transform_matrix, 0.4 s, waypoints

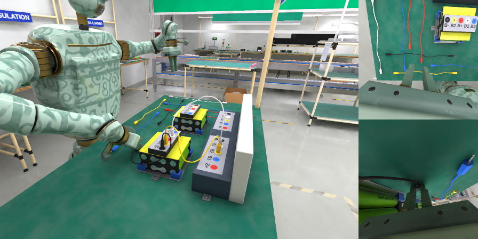R 389 -129 16, 8 69 -72, -99 11 -1, 13. L 368 343 251, 13 -3 -99, -20 -98 0, 23. Base. Camera 752 -695 431, -29 86 -41, 95 32 1
right matrix: -0.077 -0.993 0.084 0.389 -0.714 0.114 0.691 -0.129 -0.696 -0.006 -0.718 0.016; gripper: 0.013
left matrix: 0.971 -0.198 0.135 0.368 -0.196 -0.980 -0.028 0.343 0.138 0.001 -0.990 0.251; gripper: 0.023
base: 0.000 0.000 0.000

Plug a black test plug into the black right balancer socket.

right matrix: -0.078 -0.994 0.079 0.387 -0.725 0.111 0.680 -0.131 -0.685 -0.004 -0.729 0.049; gripper: 0.000
left matrix: 0.971 -0.198 0.134 0.369 -0.196 -0.980 -0.028 0.343 0.137 0.001 -0.991 0.250
